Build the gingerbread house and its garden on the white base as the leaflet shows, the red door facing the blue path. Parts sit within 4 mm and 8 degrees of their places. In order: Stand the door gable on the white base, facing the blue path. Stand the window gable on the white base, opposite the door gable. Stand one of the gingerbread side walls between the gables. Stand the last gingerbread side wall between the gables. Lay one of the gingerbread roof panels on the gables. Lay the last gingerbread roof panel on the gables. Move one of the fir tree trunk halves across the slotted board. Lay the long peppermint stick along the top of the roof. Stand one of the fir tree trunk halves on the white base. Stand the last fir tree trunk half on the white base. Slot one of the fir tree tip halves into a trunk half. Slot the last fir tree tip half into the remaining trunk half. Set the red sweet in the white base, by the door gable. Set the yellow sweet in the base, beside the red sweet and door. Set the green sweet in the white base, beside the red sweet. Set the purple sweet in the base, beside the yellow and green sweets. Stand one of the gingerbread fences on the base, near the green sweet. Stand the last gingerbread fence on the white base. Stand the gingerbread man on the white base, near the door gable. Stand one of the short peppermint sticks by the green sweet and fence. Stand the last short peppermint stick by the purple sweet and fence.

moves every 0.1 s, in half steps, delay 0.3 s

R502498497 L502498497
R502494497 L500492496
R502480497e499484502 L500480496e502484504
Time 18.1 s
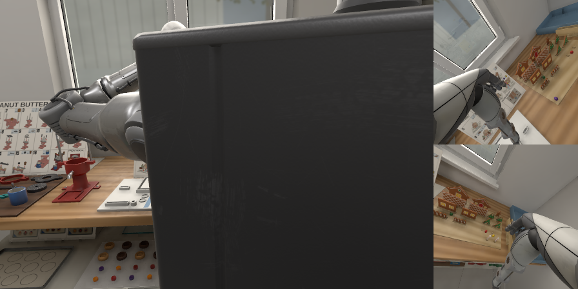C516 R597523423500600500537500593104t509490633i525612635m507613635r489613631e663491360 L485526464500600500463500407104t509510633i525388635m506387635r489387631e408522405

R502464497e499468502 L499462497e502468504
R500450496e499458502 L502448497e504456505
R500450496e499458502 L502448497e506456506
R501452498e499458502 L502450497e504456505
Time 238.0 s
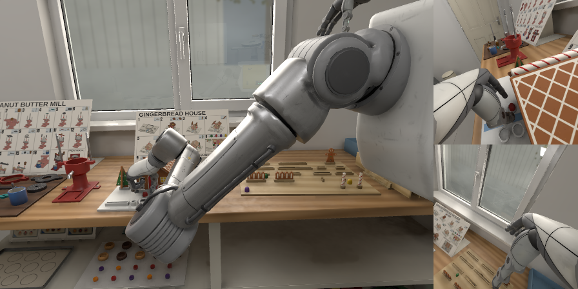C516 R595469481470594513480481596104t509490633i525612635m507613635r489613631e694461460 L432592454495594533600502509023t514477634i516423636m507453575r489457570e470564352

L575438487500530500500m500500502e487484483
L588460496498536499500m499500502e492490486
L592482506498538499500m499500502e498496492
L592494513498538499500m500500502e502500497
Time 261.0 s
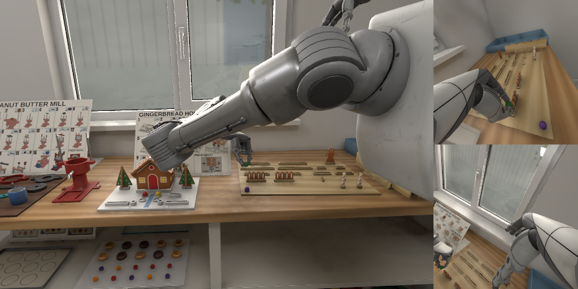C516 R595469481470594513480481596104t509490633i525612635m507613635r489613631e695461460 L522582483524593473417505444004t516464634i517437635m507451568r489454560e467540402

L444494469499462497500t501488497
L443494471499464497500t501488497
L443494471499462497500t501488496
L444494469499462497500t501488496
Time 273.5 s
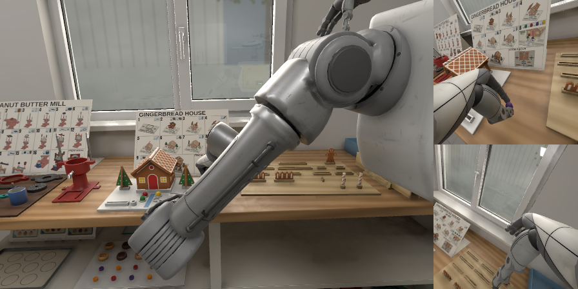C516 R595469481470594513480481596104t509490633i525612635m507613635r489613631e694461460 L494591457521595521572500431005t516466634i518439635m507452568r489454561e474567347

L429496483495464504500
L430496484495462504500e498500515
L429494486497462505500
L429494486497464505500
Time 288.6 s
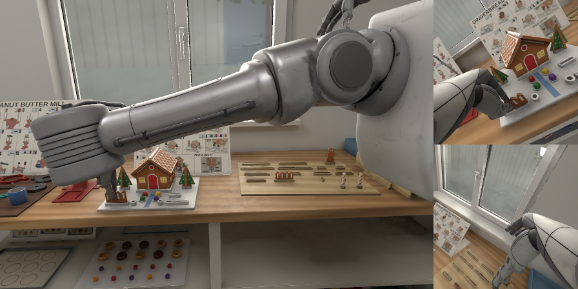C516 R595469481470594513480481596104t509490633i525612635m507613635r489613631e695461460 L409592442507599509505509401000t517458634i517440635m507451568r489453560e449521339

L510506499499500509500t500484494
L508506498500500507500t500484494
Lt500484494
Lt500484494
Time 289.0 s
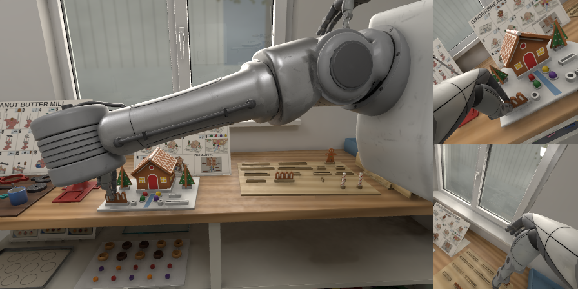C516 R595469481470594513480481596104t509490633i525612635m507613635r489613631e695461460 L410594442502600509505509400000t517458634i517440635m507451568r489453560e449521339

Lt500484494
Lt500484494
Lt500492497i502508497
L504498498t500499500i500501500
L503500499t500501500i500499500
hold
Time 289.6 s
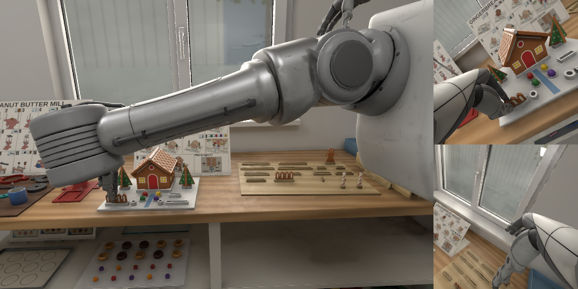C516 R595469481470594513480481596104t509490633i525612635m507613635r489613631e695461460 L410594442501600509505509401000t517458634i517440635m507451568r489453560e449521338

Lt500501500i500499500
L502498497i500499500
L502496497t499505500i499495500m500500501
L501492498t499510499i499490499m500500502r500502505
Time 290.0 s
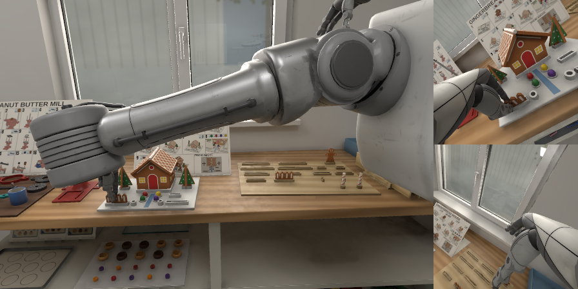C516 R595469481470594513480481596104t509490633i525612635m507613635r489613631e695461460 L410594442501600509505509401000t517460634i517439635m507451568r489453560e449522338

L502484497t498510500i499490500m500502507
L502472497m500503507r500501506
L503454495m500501507r500501506
L506436494r500501505e491454495
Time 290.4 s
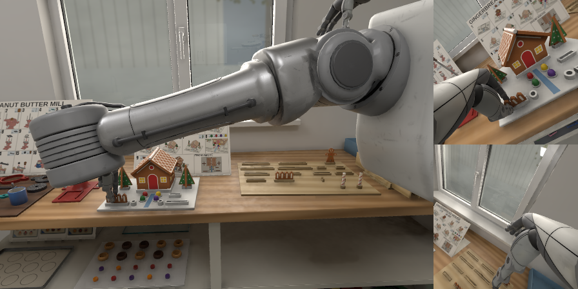C516 R594469481470594513480481596104t509490633i525612635m507613635r489613631e695461460 L410594442501600509505509401005t516464634i517434635m507451568r489453561e449521338

L516420493t500501500m500499504r500502504e492436486
L534408497e494424483
L559416507499500497500e496428491
L583436517499500495500m499500502
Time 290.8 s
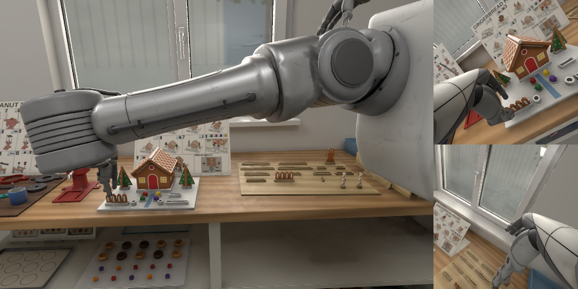C516 R594469481470594513480481596104t509490633i525612635m507613635r489613631e695461460 L410586441501600509505509401014t515471634i516427635m507453576r489456569e448514336

L599460521
L606484526499500497500
L607498527499500495500
L609502528
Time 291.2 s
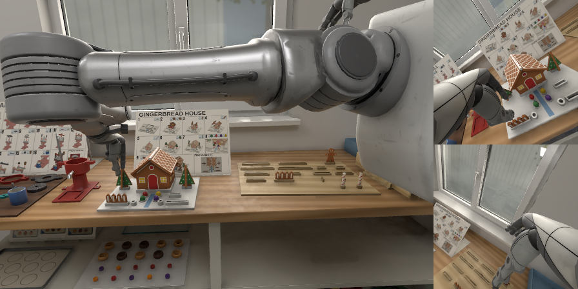C516 R595469481470594513480481596104t509490633i525612635m507613635r489613631e695461460 L422569443502600509505509401015t515471634i516427635m507453579r489457571e447498333

L609506528500502496500
L609506528500502496500
L609506528500500496500
L608506529500500496500
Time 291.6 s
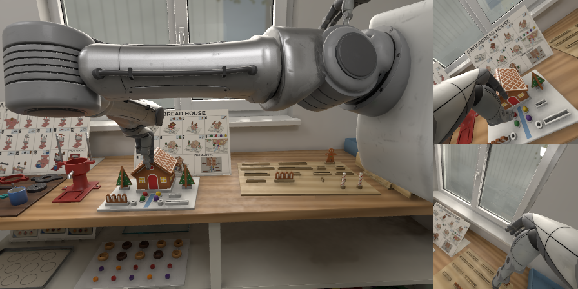C516 R594469481470595513480481596104t509490633i525612635m507613635r489613631e694461460 L447568450504600508506507400015t515471634i517427635m506453580r489457571e447501335

L608506529500500496500
L606506528500500496500
L607506527500502496500
L609506528500502496500
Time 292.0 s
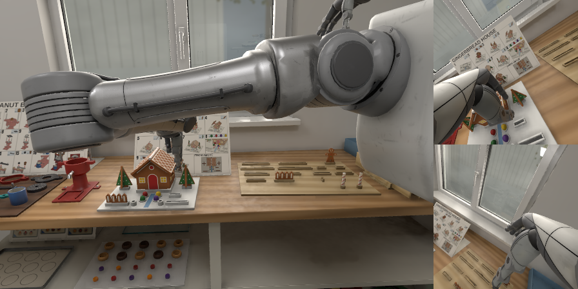C516 R595469481470594513480481596104t509490633i525612635m507613635r489613631e695461460 L467570456507600507506507400015t515471634i517427635m506453580r489457571e447512340

L608506529500500496500
L608506529500500496500
L606506528498500496500
L607506527498500496500
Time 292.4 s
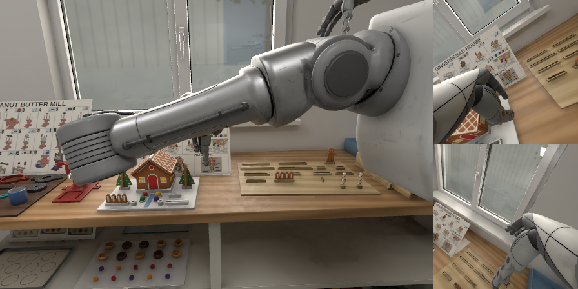C516 R595469481470595513480481596104t509490633i525612635m507613635r489613631e694461460 L490571463509599507506506400015t515471634i517427635m506453580r489457571e450529353

L608506529500500496500
L608506529500502496500
L606508528
L606508528499500497500
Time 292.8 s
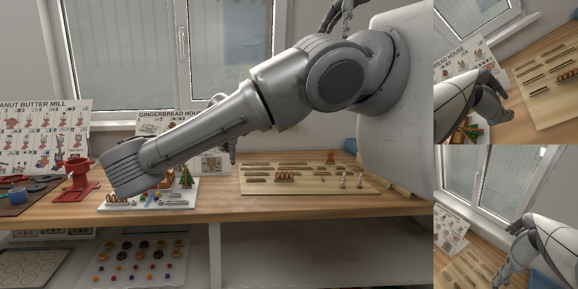C516 R595469481470595513480481596104t509490633i525612635m507613635r489613631e694461460 L516574470512599506506505400015t515471634i517427635m506453580r489457571e460547375

L605512527500500496500
L603520526500500496500
L592528522
L571534517
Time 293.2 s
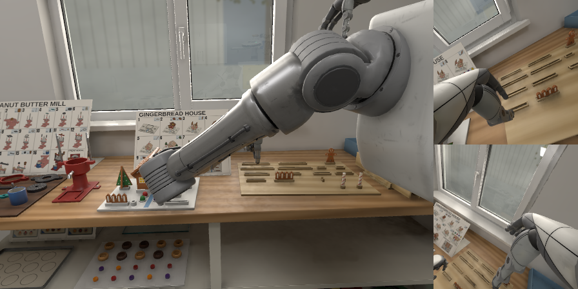C516 R595469481470594513480481596104t509490633i525612635m507613635r489613631e694461460 L536575476515599505506504400015t515471634i517427635m506453580r489457571e470556388

L545536510501500498500
L521532503
L505522499e503504495
L499512497
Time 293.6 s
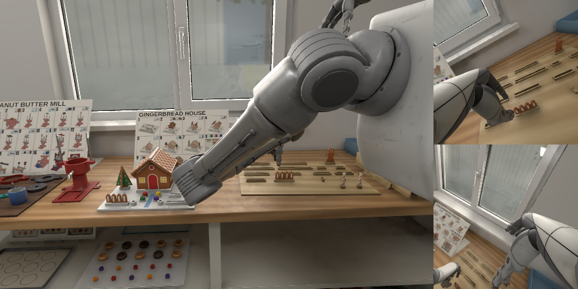C516 R595469482470594513480481596104t509490633i525612635m507613635r489613631e694461460 L555581482516599505506504400015t515471634i517427635m506453580r489457571e485564399

L501504498
L501502498
hold
hold
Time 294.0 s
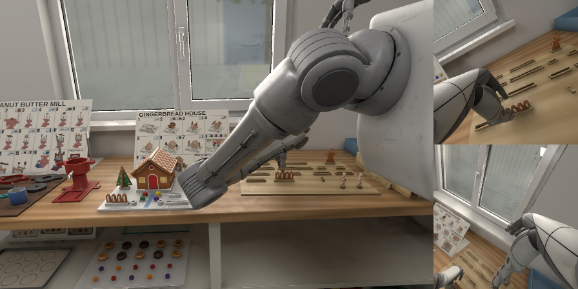C516 R595469481470594513480481596104t509490633i525612635m507613635r489613631e694461460 L558587483517598505506504400015t515471634i517427635m506453580r489457571e487566399

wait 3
L499500497
L497500498
hold
hold
